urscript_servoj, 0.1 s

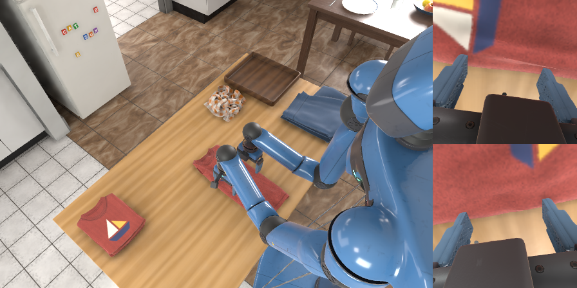R joints 11 -4 116 0 -113 -76, 394 -278 46, 0 0 -100, 91 -42 0, 92. L joints -44 28 73 0 -101 -71, 457 -144 47, 0 0 -100, -91 42 0, 92. Torso joints 703. Base. Camera 265 480 1213, 21 -56 -80, -95 -31 -2
servoj([0.1908, -0.0683, 2.0300, -0.0060, -1.9636, -1.3268]) # right
rq_move(5) # right
servoj([-0.7615, 0.4867, 1.2824, -0.0019, -1.7703, -1.2377]) # left
rq_move(6) # left
set_torso([0.703])
set_base([0.000, 0.000, 0.0000])

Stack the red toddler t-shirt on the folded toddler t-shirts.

servoj([0.1915, -0.0715, 2.0302, -0.0054, -1.9608, -1.3252]) # right
servoj([-0.7591, 0.4867, 1.2799, 0.0036, -1.7647, -1.2416]) # left
set_base([0.000, 0.000, 0.0004])
